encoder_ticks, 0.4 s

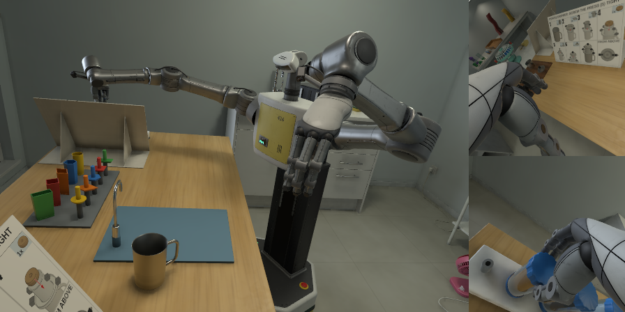R joints 88 66 -91 45 75 -105 114, 655 -697 170, 0 0 -100, -52 -85 0, 53, tips 13 16 134, 26 85 136, 7 85 135, -11 47 60. L joints 85 93 -52 92 81 -91 44, 609 571 366, 0 0 -100, -91 -42 0, 104, tips 9 10 133, 25 -112 135, 6 -113 135, -11 -113 131. Torso joints 625. Base. Camera 1035 898 601, -57 -72 -39, -81 58 10
3050,2796,1011,2563,2898,855,3342,53,13,16,134,26,85,136,7,85,135,-11,47,60,3016,3105,1454,3098,2968,1014,2544,104,9,10,133,25,-112,135,6,-113,135,-11,-113,131,625,0,0,2048

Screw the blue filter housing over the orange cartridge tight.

3043,2965,1020,2865,2847,1026,3170,66,12,10,134,25,92,136,7,92,135,-11,45,67,3017,3105,1454,3096,2968,1013,2543,104,9,10,133,25,-112,135,6,-113,135,-11,-113,131,625,0,0,2048
